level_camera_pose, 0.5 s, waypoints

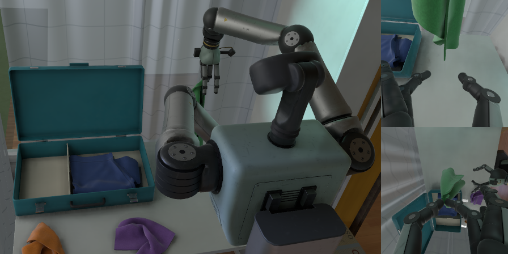R 151 752 1347, 0 99 14, 26 14 -95, 1, tips 0 -11 144, 23 77 145, 0 8 145, -23 82 144. L 188 1082 1203, -17 62 76, 97 -1 23, 55, tips 0 37 144, 23 -103 129, 0 -35 146, -23 -99 132. Base. Camera 1320, 8 59 80, 99 -13 0
R538688587500599514526514405001t500500500i500500500m500500500r500500500 L547771551483562576597499523055t500500500i500500500m500500500r500500500 B500500500

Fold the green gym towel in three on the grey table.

R538688587500599514526514405000t500510495m500484492 L545772558484562577598498522041t500493500m500507500r500496497
